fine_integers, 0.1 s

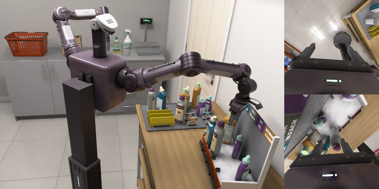R 352 -670 301, 1 11 -99, -99 15 0, 60. L 414 357 477, 0 0 -100, 0 -100 0, 110. Base. Camera -762 -888 959, 72 53 -45, 61 -80 3
35186,-66962,30110,-19913,23206,1169,5976,41426,35693,47750,31409,-2,-33,11000,0,0,0

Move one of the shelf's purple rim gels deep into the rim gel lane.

35148,-67595,29877,-17851,24665,1027,5976,41416,35694,47755,31402,-1,-16,11000,0,-2,-2
